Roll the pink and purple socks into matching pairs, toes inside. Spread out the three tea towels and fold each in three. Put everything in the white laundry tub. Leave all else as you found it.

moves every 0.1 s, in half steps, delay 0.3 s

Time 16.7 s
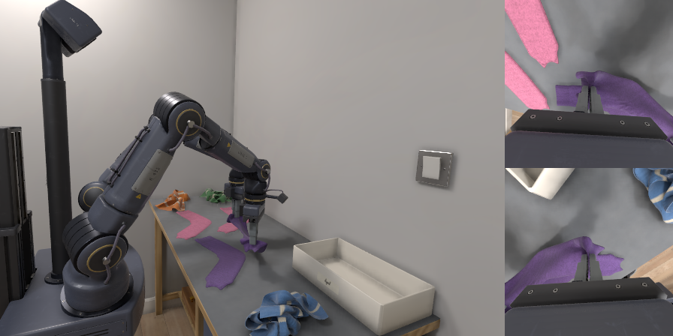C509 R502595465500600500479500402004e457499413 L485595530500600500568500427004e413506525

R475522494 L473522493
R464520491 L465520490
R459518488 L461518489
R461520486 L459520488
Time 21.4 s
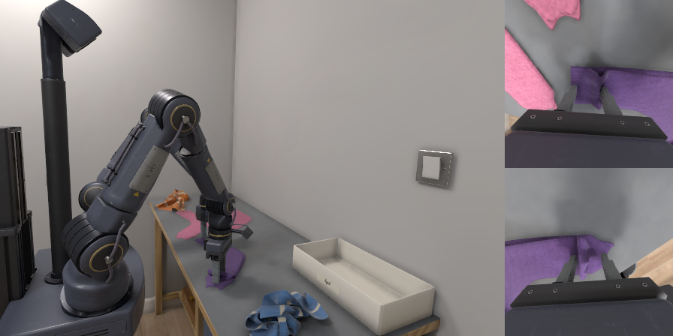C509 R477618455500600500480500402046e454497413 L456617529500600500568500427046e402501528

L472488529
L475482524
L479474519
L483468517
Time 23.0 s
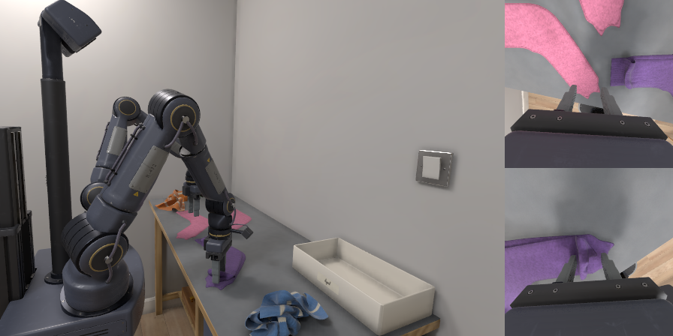C509 R477618455500600500479500402046e454497413 L438596546500600500557499418046e374493527

L492492501500502500500
hold
hold
hold
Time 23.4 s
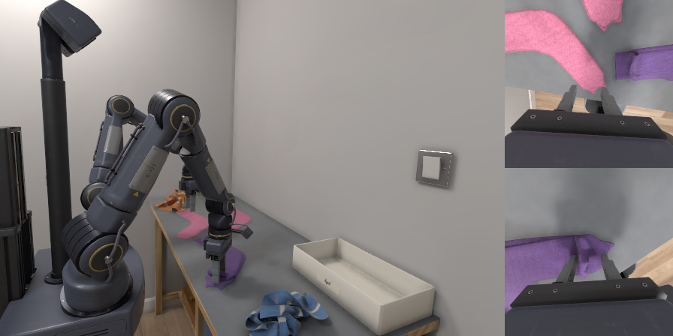C509 R477618455500600500479500402046e454497413 L435593547500600500552500415046e371492526

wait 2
R498502499502500501500
R498506499504500501500
R498506499506500499500
R498506499
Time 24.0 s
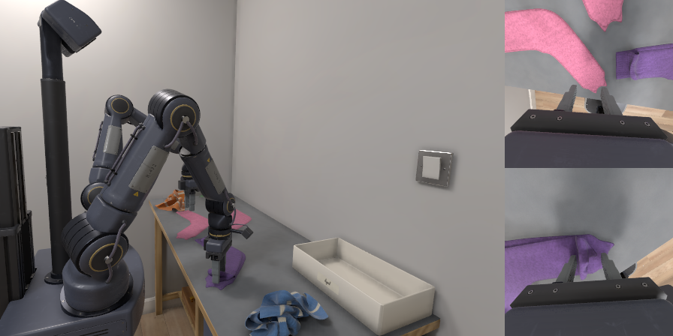C509 R477618455500600500480500402046e454497413 L434592548500600500552500415046e371492526

R500506500504500498500
R500506497506500499500
R500502497
hold
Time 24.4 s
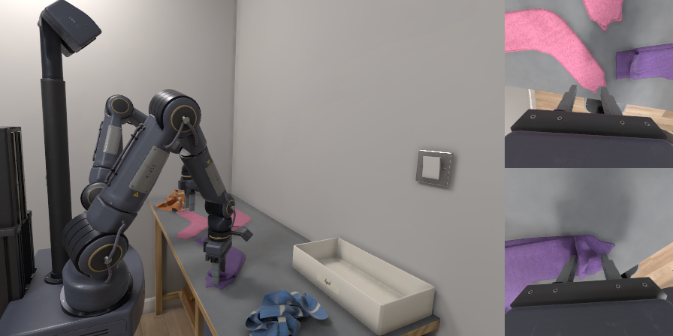C509 R477619455500600503479503402046e454497413 L434592548500600500552500415046e371492526

hold
R498504499
hold
hold
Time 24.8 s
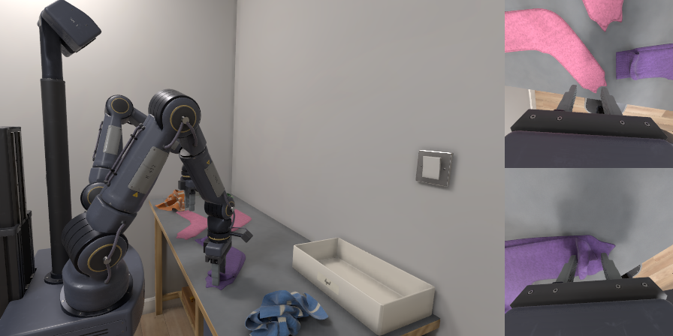C509 R477619455501600505479505402046e454497412 L434592548500600500552500415046e371492526

R500504497500500500496
R500504500
R501504506500500500496
R501504508
R502504511501500498496
R502502514501500498496
R502502514503500500496
R502502511502500501496
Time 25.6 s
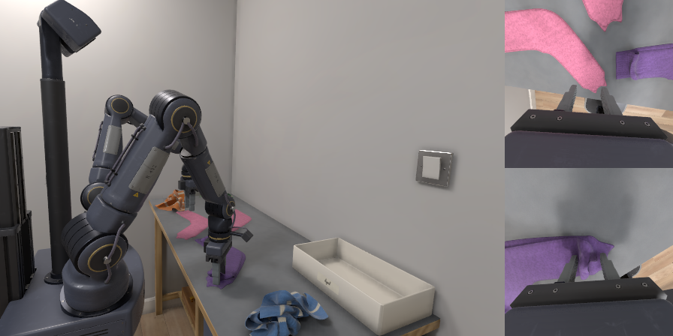C509 R477619456500600505479505402040e455497413 L434592547500600500552500415046e371492526

R501502508500500500496
R499502504501500498496
R499502502501498498496
R499504502500498500496
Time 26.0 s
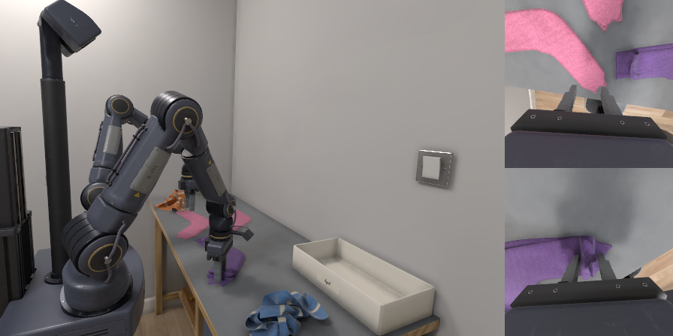C509 R478619458500600505479505402032e455498414 L434592547500600500552500415046e371492526

R497504500500500500496
R498502499500500500496
R497504498500500500496
R497504498499500502496
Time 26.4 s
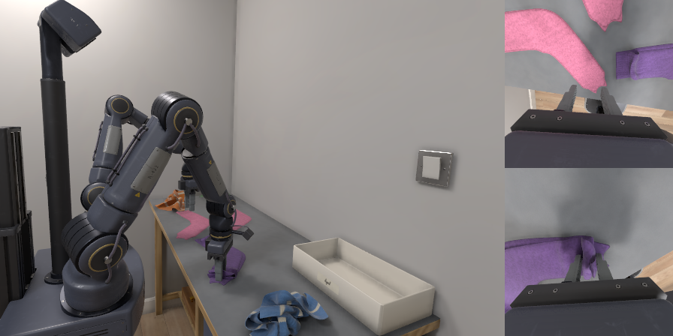C509 R478619459501600505480505402025e455498415 L434592548500600500552500415046e371492526

R498504496499500502496
R498504496500500500496
R498504496500500500496
R498504496499500502496
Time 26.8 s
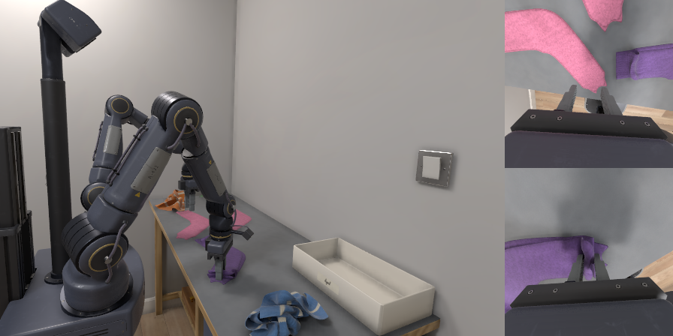C509 R478619459501600505480505402018e455498415 L434592548500600500552500415046e371492526

R498504496499500502493
R498504496497500500494
hold
hold
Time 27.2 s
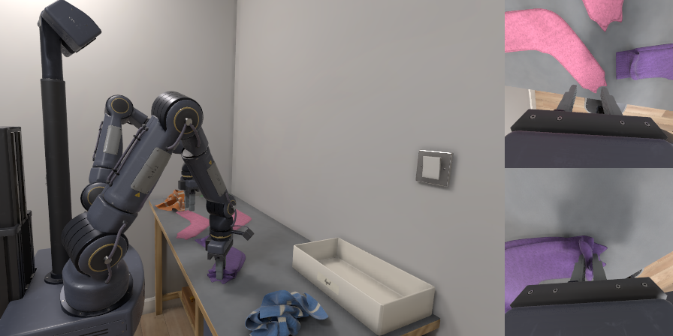C509 R478619459501600506480506402008e455498414 L434592548500600500552500415046e371492526

R498504496500500500500
hold
hold
hold
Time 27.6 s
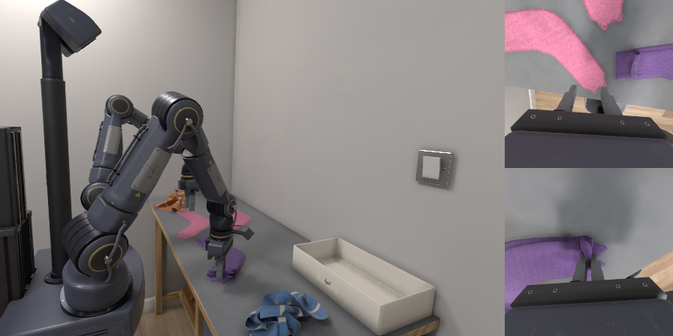C509 R478619459501600505480505402007e455498414 L434592548500600500552500415046e371492526

R498498496494500501500
R498492499490500503500
R499486502483500503500
R499478504478500504500
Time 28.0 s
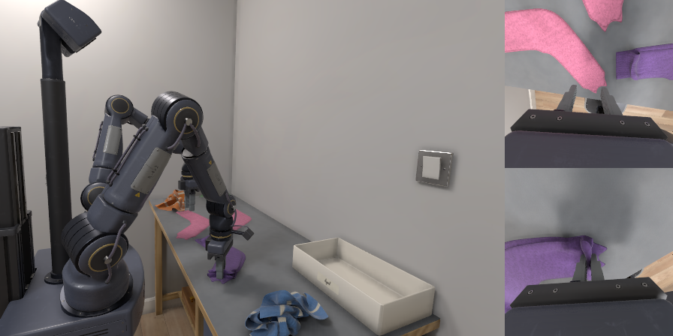C509 R478619459501600503480504402007e455498415 L434592548500600500552500415046e371492526

R500478507475500504500
R500482507474500506500
R501486508474500506500
R502488511474500506500
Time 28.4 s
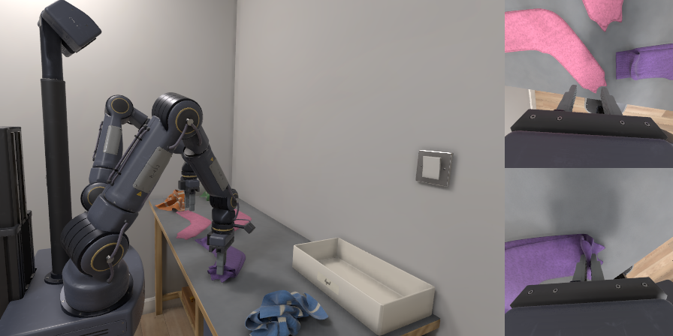C509 R478615460498599490480489403007e454498420 L434592548500600500552500415046e371492526

R502490514472500504500
R502492514472500504500
R502494514474500506500
R502494514474500506500
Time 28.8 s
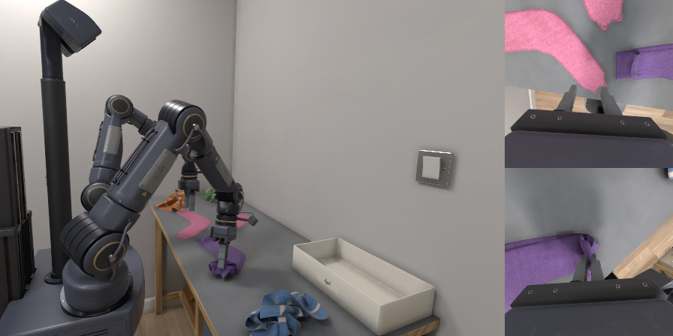C509 R479613463494595470480469407007e455502431 L434592548500600500552500415046e371492526

R502498514474500506500
R501500516471500506500
R502504514472498504500
R502508514474498506500
